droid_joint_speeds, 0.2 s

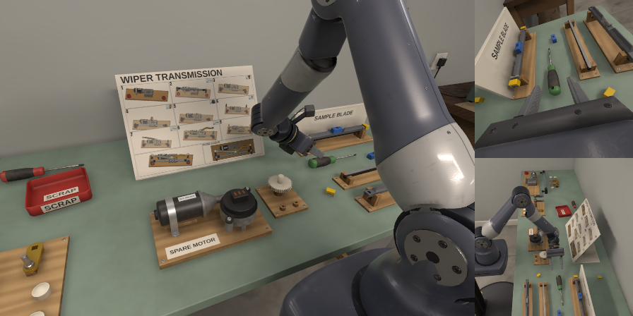R joints -5 50 94 -65 63 -42, 502 -144 943, 3 -81 -58, -100 -5 1, 54. Torso joints 550. Base. Camera -22 348 1359, 75 -35 -56, -40 -92 4

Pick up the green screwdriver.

[0.00, 0.01, -0.01, 0.00, 0.01, -0.02, 0.51, 0.000, 0.000, 0.000, 0.00]
